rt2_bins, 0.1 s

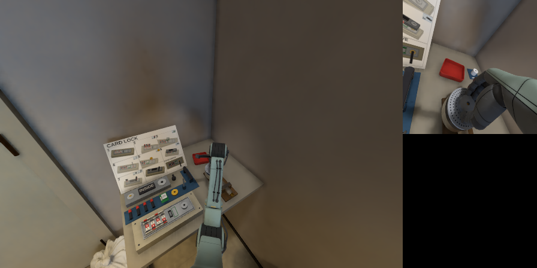R 703 -140 970, 0 0 -100, 97 -23 0, 39, tips 20 27 148, 31 85 150, 8 85 150, -13 48 74. Base. Camera 119 -9 1591, 84 -8 -54, -10 -100 0

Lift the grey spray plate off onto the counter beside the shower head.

0 128 126 136 128 128 128 202 128 128 128 128 128 128 128 128 128 128 129 126 128 128 128
